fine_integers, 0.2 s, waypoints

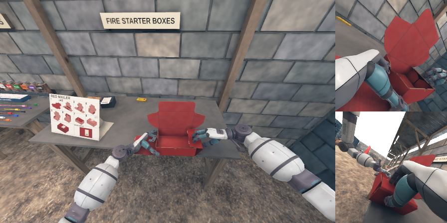R 649 -145 865, 0 65 -76, 1 76 65, 51, tips 22 22 154, 30 93 154, 6 93 154. L 659 108 819, 5 -95 -30, -99 -1 -12, 113, tips 33 27 147, 30 -52 80, 8 -160 148. Base. Camera 201 8 1456, 78 7 -62, 10 -100 0
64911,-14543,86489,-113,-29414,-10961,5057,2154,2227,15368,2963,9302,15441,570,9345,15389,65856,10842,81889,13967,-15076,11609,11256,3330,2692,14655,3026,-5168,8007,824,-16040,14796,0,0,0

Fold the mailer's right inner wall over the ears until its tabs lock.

64872,-13614,86524,23,-29441,-10826,4996,2175,2263,15368,2959,9285,15519,569,9353,15385,65864,10842,81486,13928,-15168,11707,9768,3330,2371,14776,3029,-5171,8000,804,-15364,15148,-1,-1,2
